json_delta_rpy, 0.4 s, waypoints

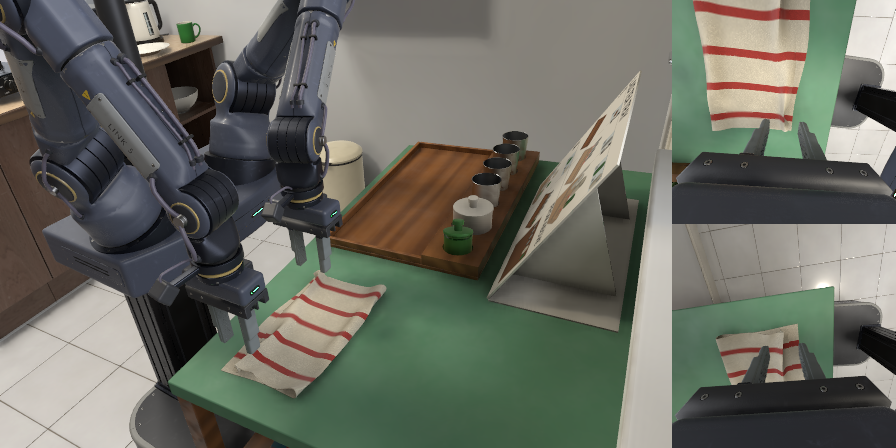R 408 -240 54, 0 0 -100, -100 -3 0, 41. L 391 -35 55, 0 0 -100, -100 -3 0, 41. Base. Camera 889 -600 571, -53 68 -51, 82 56 -10

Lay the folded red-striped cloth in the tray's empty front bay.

{"right": {"position": {"x": 93.8, "y": 9.3, "z": -2.6}, "rotation": {"roll": -0.3, "pitch": 1.9, "yaw": 3.0}}, "left": {"position": {"x": 111.1, "y": 13.2, "z": -3.0}, "rotation": {"roll": 0.2, "pitch": 1.6, "yaw": 3.4}}, "base": {"forward": 0.2, "left": -0.1, "turn_left": 0.0}}
